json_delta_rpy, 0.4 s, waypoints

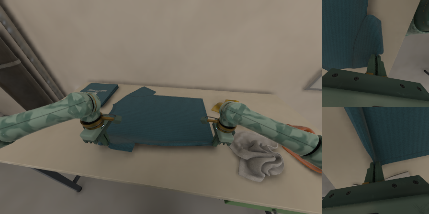R 489 -219 863, 0 1 -100, 100 -2 0, 3. L 398 280 923, 0 -1 -100, -100 3 0, 3. Base. Head 7 40. Camera 167 10 1342, 76 9 -64, 12 -99 0

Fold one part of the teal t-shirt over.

{"right": {"position": {"x": 13.6, "y": -0.3, "z": 12.4}, "grip": 0.00}, "left": {"position": {"x": 36.7, "y": -1.0, "z": 34.8}, "rotation": {"roll": 0.1, "pitch": 0.0, "yaw": 0.0}, "grip": 0.00}, "head": {"pan": 0.1, "tilt": 0.0}}
